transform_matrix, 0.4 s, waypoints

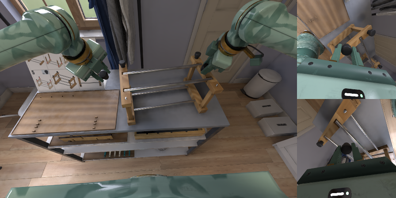R 490 -254 287, 38 6 -92, -85 41 -32, 30. L 471 147 287, 36 -15 -92, 70 -60 37, 30. Base. Camera 122 -5 594, 59 -3 -81, -5 -100 0
right matrix: -0.359 -0.853 0.380 0.490 -0.909 0.411 0.064 -0.254 -0.210 -0.322 -0.923 0.287; gripper: 0.030
left matrix: 0.613 0.703 0.361 0.471 0.783 -0.604 -0.151 0.147 0.112 0.375 -0.920 0.287; gripper: 0.030
base: 0.000 0.000 0.000

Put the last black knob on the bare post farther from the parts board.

right matrix: -0.359 -0.853 0.379 0.491 -0.910 0.411 0.063 -0.253 -0.209 -0.322 -0.923 0.287; gripper: 0.000
left matrix: 0.613 0.703 0.360 0.471 0.782 -0.604 -0.152 0.147 0.110 0.375 -0.920 0.287; gripper: 0.000
base: -0.013 -0.053 0.000
